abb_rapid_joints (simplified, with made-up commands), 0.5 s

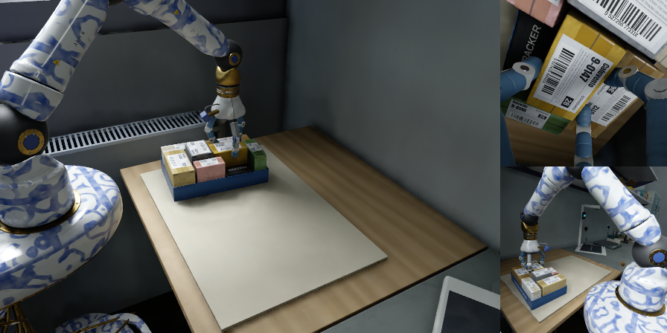R joints -20 40 -21 93 18 50 -83, 560 45 101, -1 1 -100, 26 96 0, 59, tips 0 -53 147, 26 15 146, -26 15 145. Torso joints 471. Base. Camera 6 -757 636, 53 66 -53, 79 -61 2
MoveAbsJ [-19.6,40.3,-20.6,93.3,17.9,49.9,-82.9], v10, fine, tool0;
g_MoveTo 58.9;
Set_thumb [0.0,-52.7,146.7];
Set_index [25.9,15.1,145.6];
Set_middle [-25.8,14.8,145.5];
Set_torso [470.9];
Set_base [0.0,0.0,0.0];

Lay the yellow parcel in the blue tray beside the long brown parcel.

g_MoveTo 77.1;
Set_thumb [0.0,-65.5,145.6];
Set_index [32.8,19.2,145.5];
Set_middle [-32.8,18.9,145.4];
Set_base [-0.1,0.0,0.0];
